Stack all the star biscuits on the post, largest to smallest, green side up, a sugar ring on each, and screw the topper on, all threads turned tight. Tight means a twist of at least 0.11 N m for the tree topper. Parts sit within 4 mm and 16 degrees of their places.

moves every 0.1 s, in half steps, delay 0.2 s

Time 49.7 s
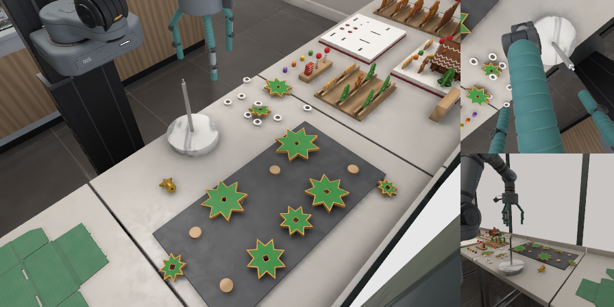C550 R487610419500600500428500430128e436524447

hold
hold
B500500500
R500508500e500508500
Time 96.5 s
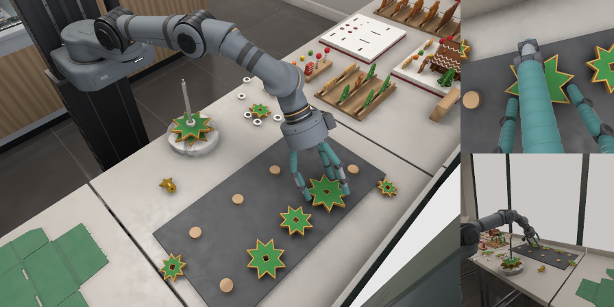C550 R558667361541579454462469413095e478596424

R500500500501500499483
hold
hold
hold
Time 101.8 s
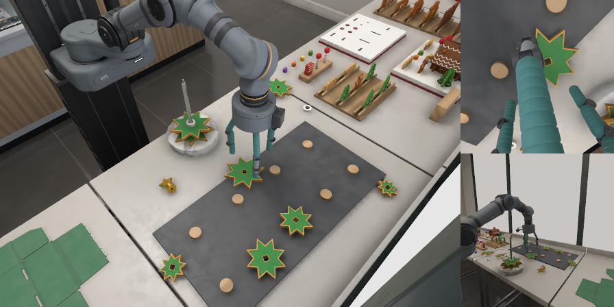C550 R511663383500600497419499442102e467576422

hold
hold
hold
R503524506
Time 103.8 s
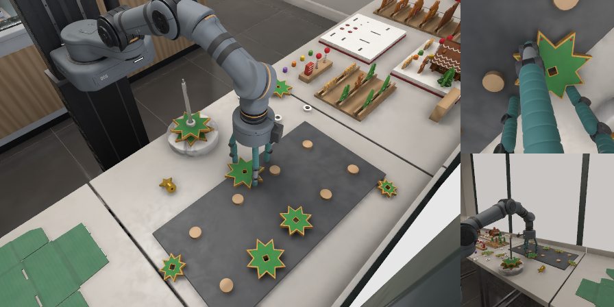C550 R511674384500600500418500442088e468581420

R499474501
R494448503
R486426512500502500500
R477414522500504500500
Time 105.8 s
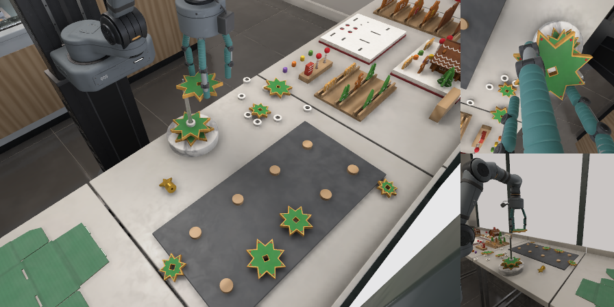C550 R484617408501600499411500455087e440545448

R447500557
R448504556500502500500
R462510538
R479512519
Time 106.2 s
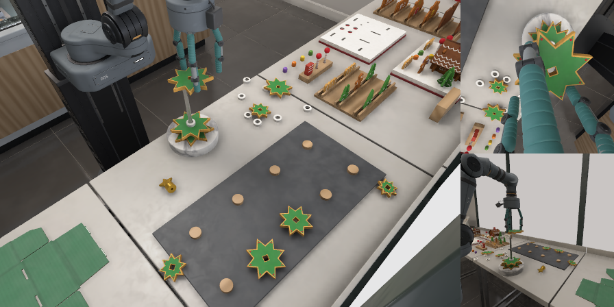C550 R477617416501600500410500456087e435542454

R489510512
hold
R497502503
R500510500
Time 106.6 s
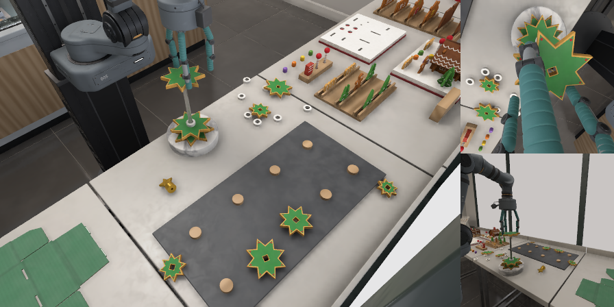C550 R472619420500600500410500456087e430541461

R500520500
R500524500
R500520500
R500512500
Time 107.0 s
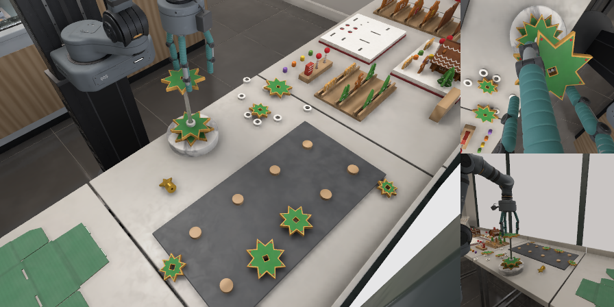C550 R472622420500600500410500457087e430541461

hold
hold
hold
R500502500496500510500
R500504500491500519500
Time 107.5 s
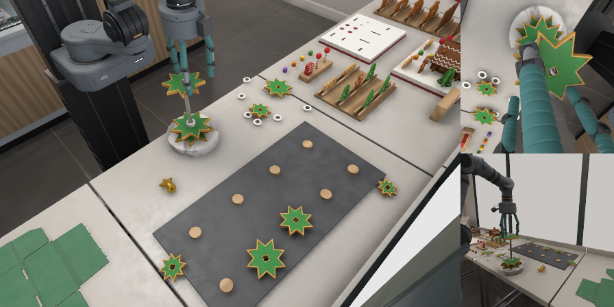C550 R472625420500600500410500456087e430541460

R500506500488500524500
R500508500489500523500
R500518500493500513500
R499530499
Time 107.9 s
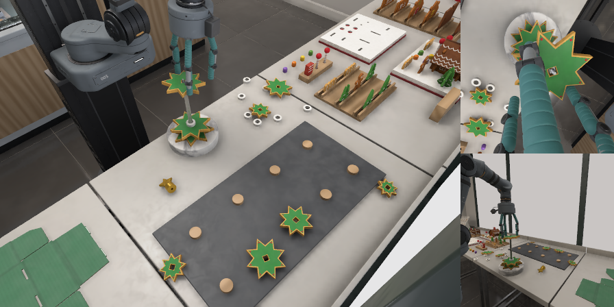C550 R473626420486599493411484457087e438543460

R499552499
R500568500
R503572503
R506572505501498499506
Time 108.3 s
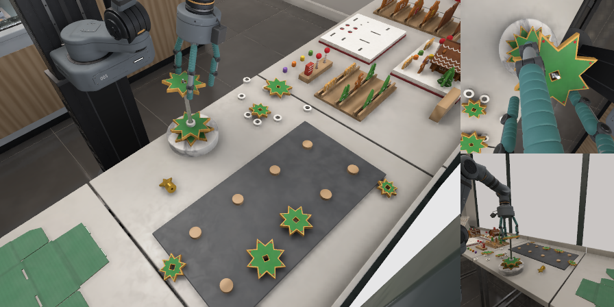C550 R472633420481598491412479458088e441544459

R509572508
R510574510
R509568508
R505554510
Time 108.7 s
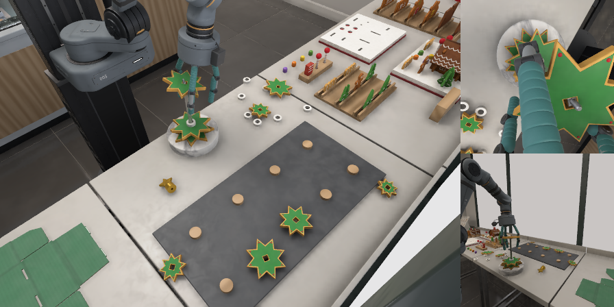C550 R471645419482598491411480458087e444545457

R505550510500500503490
R505554510503502506492
R508504497501500501500
R508502497500500503510
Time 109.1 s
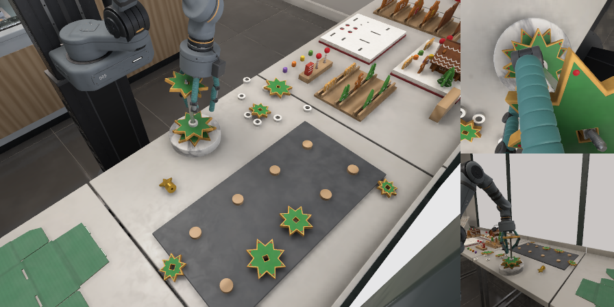C550 R472652419484598490412482457081e446546455

hold
R499502501502500504490
hold
hold
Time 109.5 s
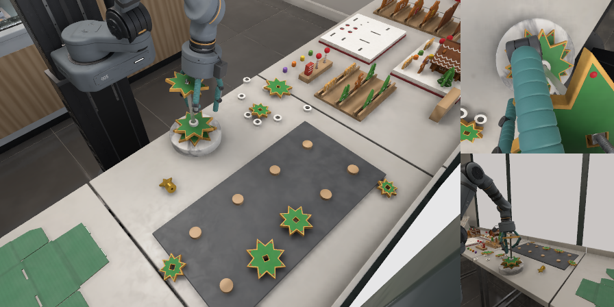C550 R473653419484598490412481457098e446547456

hold
hold
R500500500
hold
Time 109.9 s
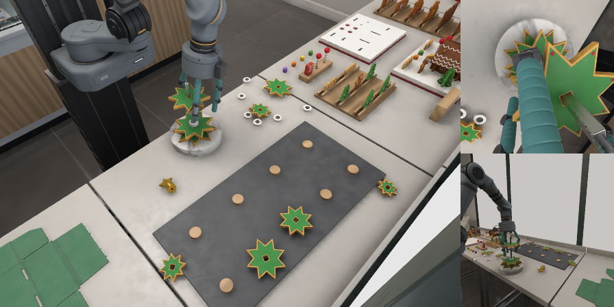C550 R473653419484598490412481457091e446547455

hold
hold
hold
R500500500500500500511
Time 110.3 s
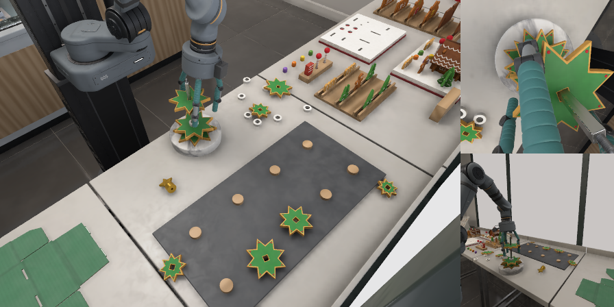C550 R473653419484598490412481457094e446547455

R501500501501500499500
R500500503504500498507
R500500503506500500500
R502500504506498500495
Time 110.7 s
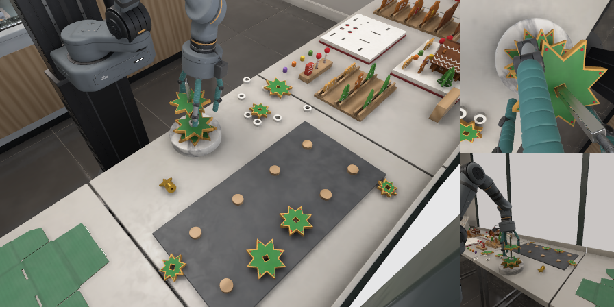C550 R473653419484598491412481457100e446547455

R502500504506498500500
R502500504506498500500
hold
hold
